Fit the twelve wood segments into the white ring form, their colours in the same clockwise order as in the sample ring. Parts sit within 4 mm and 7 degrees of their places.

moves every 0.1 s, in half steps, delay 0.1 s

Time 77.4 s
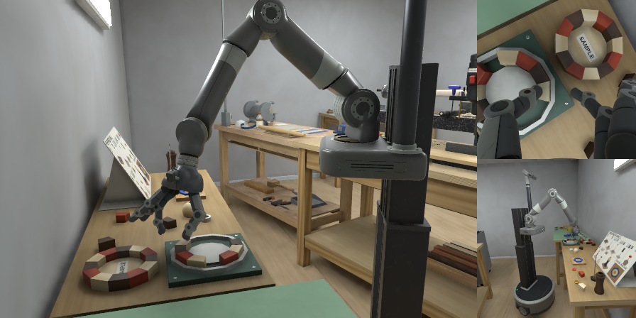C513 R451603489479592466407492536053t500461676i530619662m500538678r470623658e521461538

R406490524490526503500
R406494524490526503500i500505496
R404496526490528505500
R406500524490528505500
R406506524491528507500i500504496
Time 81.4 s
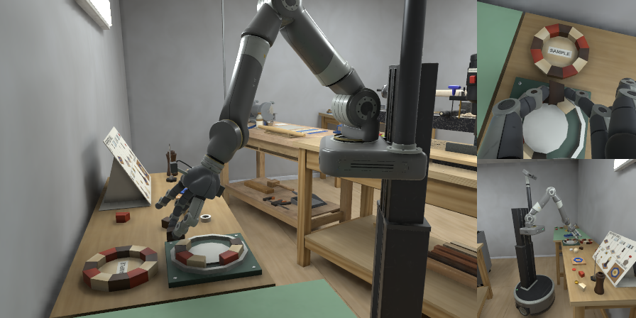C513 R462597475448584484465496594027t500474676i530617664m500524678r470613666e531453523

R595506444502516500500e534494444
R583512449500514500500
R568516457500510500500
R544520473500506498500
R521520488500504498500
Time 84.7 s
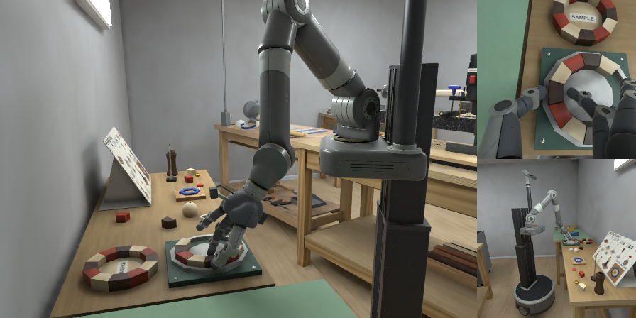C513 R483608463446584491477496597045t500465676i530620661m500533678r470617663e533458508

R502454500r500505496
R500460500
R500472500
R500488500i500501499r500501499
hold
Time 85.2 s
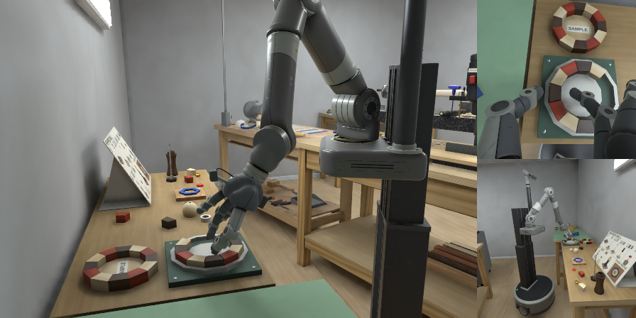C513 R483598463446584491477496597050t500463676i530624658m500536678r470624658e539452510

hold
Rt500499500i500489509m500499500r500490508
Ri500485511r500485511
Ri500485511r500485511
Ri500484510r500484510
Ri500484509r500484509
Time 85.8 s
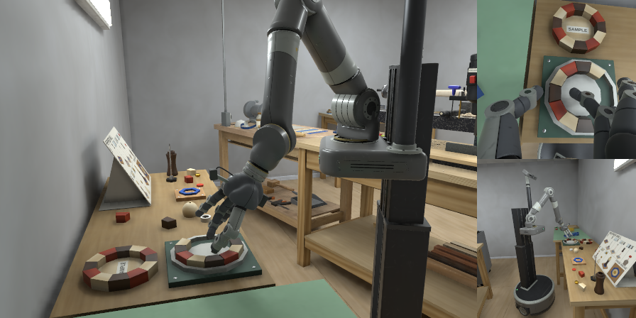C513 R483598463446584491477496597050t500462676i530612667m500535678r470612667e540452511

Ri500484509r500484509
Ri500483508r500483508
Ri500483507r500483507
Ri500483506r500483506
Ri500487504r500482505
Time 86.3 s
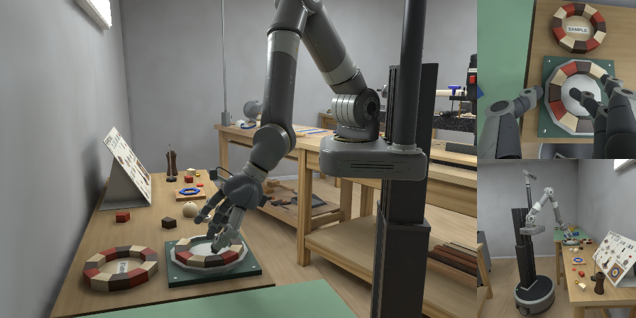C513 R483598463446584491477496597050t500462676i530588679m500535678r470588679e540452511

Ri500490502r500482504
Ri500493501r500482504
Ri500506496r500507496
Ri500495500r500497499
Ri500492501r500482501
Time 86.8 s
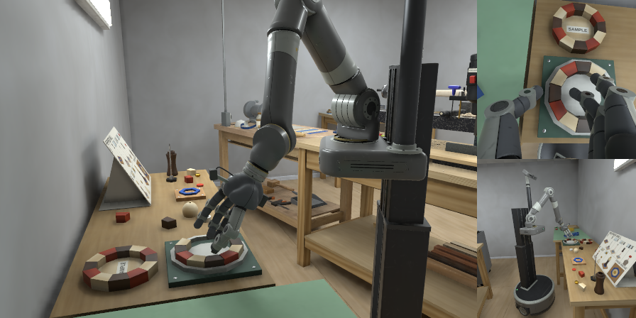C513 R483598463446584491477496597050t500462676i530574683m500535678r470566685e540452511

Ri500487502r500482502
Ri500490501r500482501
Ri500493500r500482500
Ri500494499r500482499
Ri500494499r500482498
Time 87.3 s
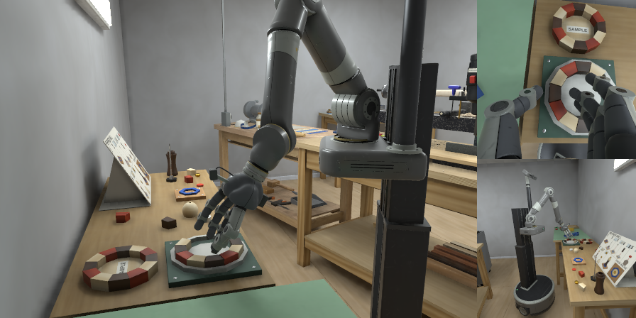C513 R483598463446584491477496597050t500462676i530562683m500535678r470544685e540452511

Ri500495499r500483497
Ri500494499r500483497
Ri500494499r500483496
Ri500494499r500483495
Ri500495498r500484494
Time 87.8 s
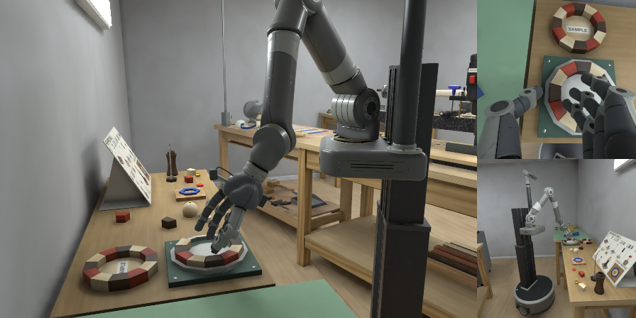C513 R483598463446584491477496597050t500462676i530554682m500535678r470521682e540452511

R498498502i500495498r500484494
R491498509500502502500i500495498r500485493
R482500520i500495498r500485492
R466502538500504504500i500496498r500485492
R447502556499504506500i500497499r500486491
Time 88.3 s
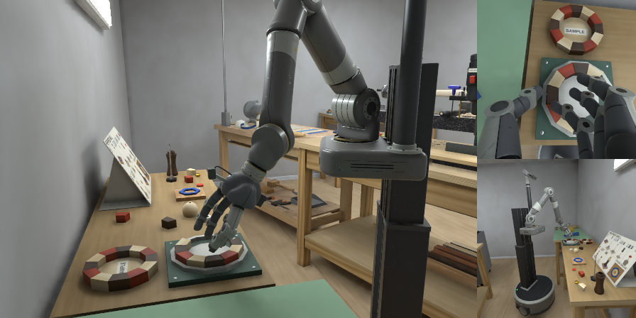C513 R480598466445583492478496598050t500461676i530545679m500535678r470495671e538452512

R435502571499504508500r500489491
R428500580499506508500r500492493
R426500580501506508500r500495494
R424502580501506506500r500496494
R424502580500506504500
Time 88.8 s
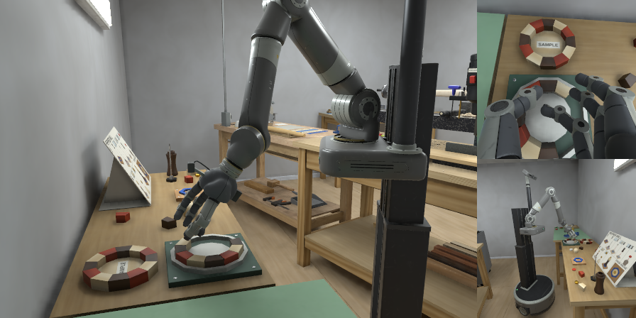C513 R461598486439579495484494599050t500462676i530543678m500535678r470481659e530455523

R424502580500506504500r500498495
R424500580500506504500r500498495
R424502580500506502500r500498495
R424502580500506500500r500498495
R424502580502508500500r500498495
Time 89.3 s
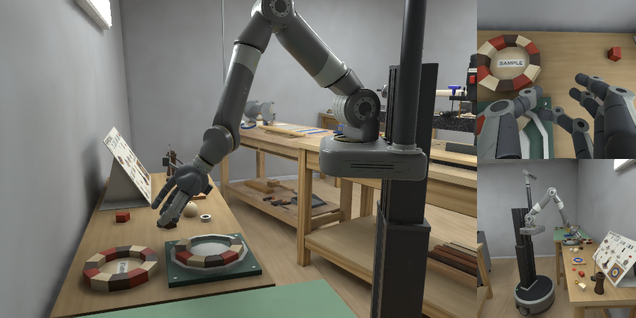C513 R439599509437578498490494599050t500462676i530543678m500535678r470477651e523459534

R424500578502508500500r500498495
R424500580502506498500r500498495
R424502582502506496500r500499495
R424504580500508496500r500499495
R423504576501508494500r500499495
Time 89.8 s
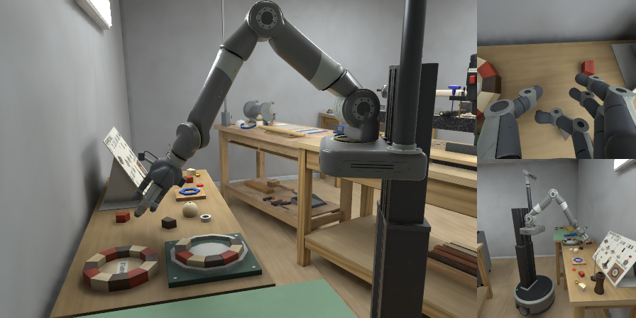C513 R418600532440580504496493600050t500462676i530543678m500535678r470475644e516466537

R423504576501506494500r500499495
R431504567501506494500r500499495
R442508562501506494500r500500495
R460508538502504496500r500500495
R480510522r500500495
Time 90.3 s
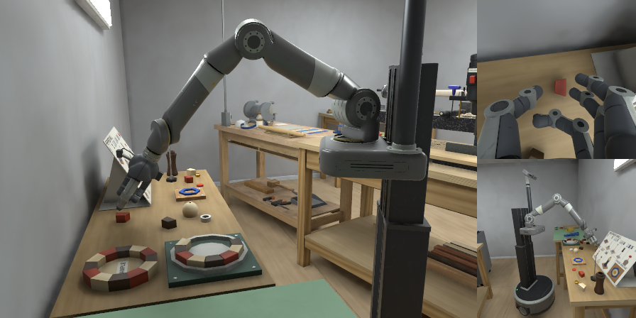C513 R399602551445583507501492600050t500462676i530543678m500535678r470474636e508479527

R493506509r500500495
Rr500500495
Rr500500495
R502500498r500500495
Rr500500495
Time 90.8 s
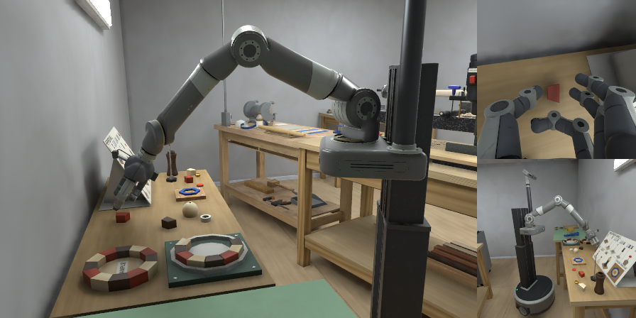C513 R397603552446584508502492600050t500462676i530543678m500535678r470474628e508481528

Rr500501495
R500510500r500500497
R500526500500496500500r500500497
R500540500r500500497
R500544504500496500500
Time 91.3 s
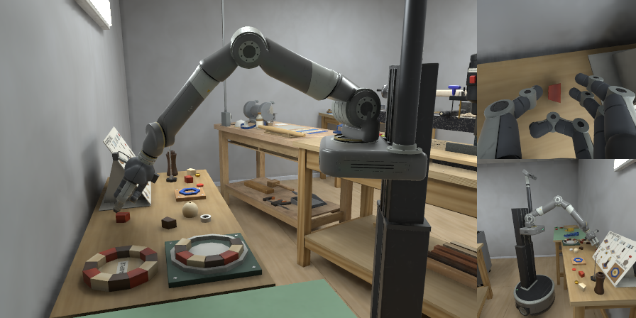C513 R397607552446584507500491600050t500462676i530543678m500535678r470474622e506483530

R500538500r500501498
R500524500r500501498
R502514500
R500504500
hold
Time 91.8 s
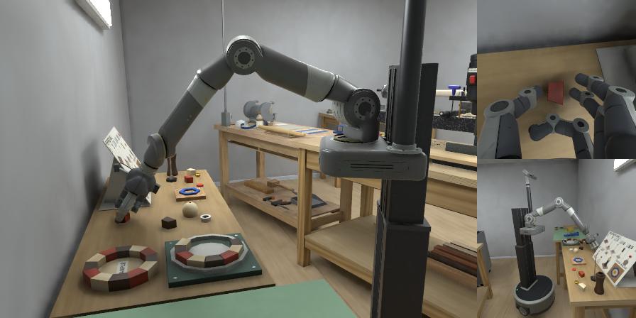C513 R398614552445584507499491600050t500462676i530543678m500535678r470475619e504487534

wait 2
Rt500509500m500495501
hold
Rt500509500m500495500
Rt500507500m500494500
Rm500494499
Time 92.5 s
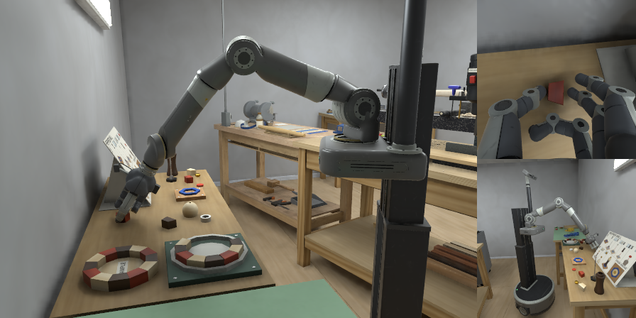C513 R397614552445584506499492600038t500469676i530543678m500531679r470475619e504487534

Rm500494500
Rm500494499
Rm500495499
Rm500493499
hold
